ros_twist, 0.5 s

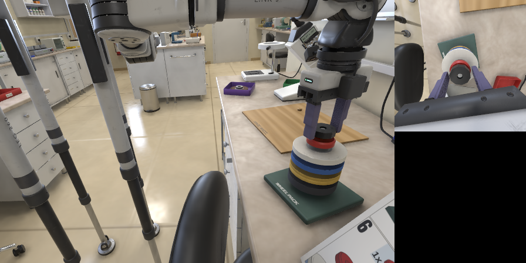R 525 -496 928, 0 0 -100, 100 -5 0, 54. Base. Camera 176 -765 1140, 26 84 -47, 94 -34 -8

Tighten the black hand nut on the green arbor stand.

twist: {linear: {x: -0.002, y: 0.000, z: -0.001}, angular: {x: 0.00, y: 0.01, z: 2.01}}
gripper: {position: 0.054}
cmd_vel: {linear: {x: 0.000, y: 0.000}, angular: {z: 0.000}}
